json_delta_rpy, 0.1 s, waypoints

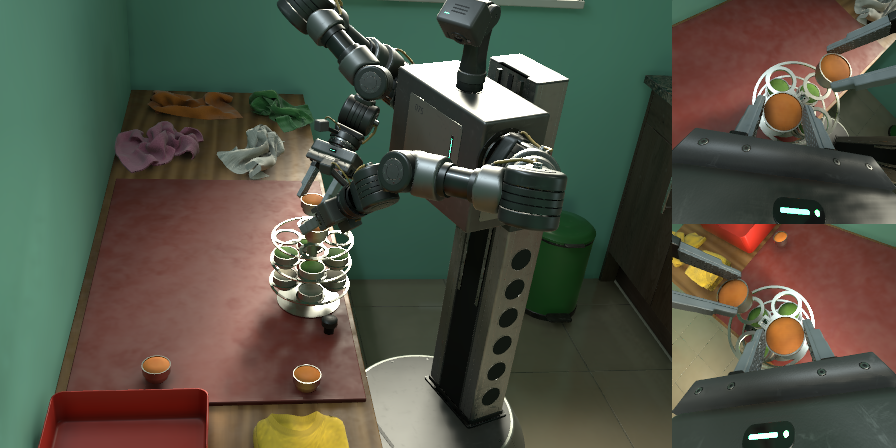R 444 34 238, 63 32 -70, 45 -89 0, 51. L 486 137 237, 21 -68 -71, -96 -29 0, 51. Base. Camera 1169 1423 1083, -43 -75 -50, -89 45 8

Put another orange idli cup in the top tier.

{"right": {"position": {"x": 0.0, "y": 0.0, "z": -10.0}, "grip": 0.39}, "left": {"position": {"x": 0.0, "y": 0.0, "z": -10.0}, "grip": 0.39}}
